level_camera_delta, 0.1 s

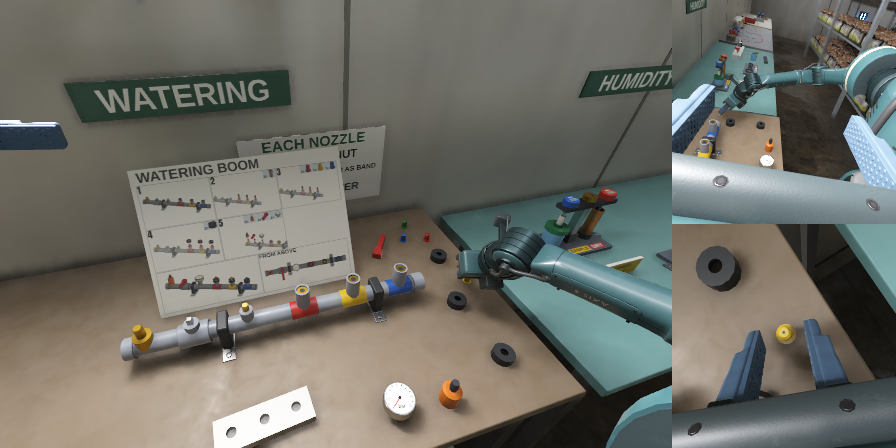R 302 515 495, 4 83 55, 100 -1 -6, 34. L -228 100 193, 98 7 20, 20 0 -98, 110. Base. Camera 549, 0 60 80, 100 0 0

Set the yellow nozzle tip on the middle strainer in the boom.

R500512509500500500500 B500500500
